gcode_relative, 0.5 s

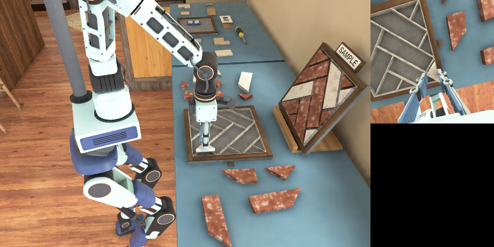R 287 -257 927, 0 0 -100, -28 -96 0, 31. Base. Camera 2 -933 1609, 24 74 -63, 94 -33 -3

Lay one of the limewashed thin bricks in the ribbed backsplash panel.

G91 G1 X-1.4 Y0.7 Z-19.7 A0.0 B0.0 C0.0 S20.4
